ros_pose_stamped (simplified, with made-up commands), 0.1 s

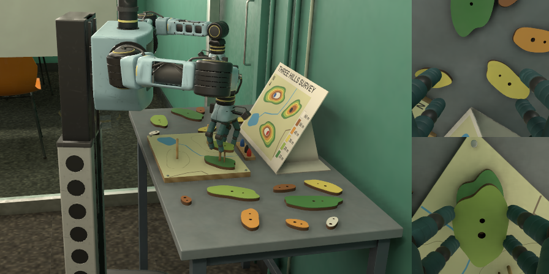R 353 -84 907, -2 0 -100, -61 -80 1, 49, tips 19 -32 130, 19 33 131, -19 32 131, -19 -30 131. L 344 401 966, 0 0 -100, 65 76 0, 79, tips 19 47 131, 19 -47 131, -19 -47 131, -19 48 131. Base. Camera 262 -1730 1521, 2 94 -34, 100 -1 3
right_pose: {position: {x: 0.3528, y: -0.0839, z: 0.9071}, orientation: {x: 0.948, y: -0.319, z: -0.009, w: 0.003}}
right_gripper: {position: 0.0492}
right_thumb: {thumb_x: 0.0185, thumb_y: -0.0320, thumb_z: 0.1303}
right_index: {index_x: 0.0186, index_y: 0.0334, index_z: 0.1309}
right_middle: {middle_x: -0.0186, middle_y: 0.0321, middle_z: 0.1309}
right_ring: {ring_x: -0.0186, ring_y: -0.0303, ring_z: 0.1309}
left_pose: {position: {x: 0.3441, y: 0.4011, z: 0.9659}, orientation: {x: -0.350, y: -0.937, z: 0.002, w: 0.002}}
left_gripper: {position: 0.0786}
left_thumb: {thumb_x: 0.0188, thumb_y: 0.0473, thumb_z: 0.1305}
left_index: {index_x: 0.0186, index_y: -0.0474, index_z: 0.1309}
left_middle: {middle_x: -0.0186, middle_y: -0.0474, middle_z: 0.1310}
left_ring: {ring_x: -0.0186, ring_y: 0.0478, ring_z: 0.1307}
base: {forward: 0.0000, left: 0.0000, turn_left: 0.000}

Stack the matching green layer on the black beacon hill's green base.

right_pose: {position: {x: 0.3528, y: -0.0847, z: 0.9007}, orientation: {x: 0.948, y: -0.319, z: -0.009, w: 0.003}}
right_gripper: {position: 0.0346}
right_thumb: {thumb_x: 0.0180, thumb_y: -0.0049, thumb_z: 0.1222}
right_index: {index_x: 0.0186, index_y: -0.0108, index_z: 0.1119}
right_middle: {middle_x: -0.0186, middle_y: -0.0101, middle_z: 0.1120}
right_ring: {ring_x: -0.0176, ring_y: 0.0107, ring_z: 0.1119}
left_pose: {position: {x: 0.3440, y: 0.4010, z: 0.9661}, orientation: {x: -0.350, y: -0.937, z: 0.001, w: 0.002}}
left_gripper: {position: 0.0781}
left_thumb: {thumb_x: 0.0188, thumb_y: 0.0471, thumb_z: 0.1305}
left_index: {index_x: 0.0186, index_y: -0.0477, index_z: 0.1309}
left_middle: {middle_x: -0.0186, middle_y: -0.0477, middle_z: 0.1311}
left_ring: {ring_x: -0.0186, ring_y: 0.0479, ring_z: 0.1307}
base: {forward: 0.0000, left: 0.0001, turn_left: 0.000}
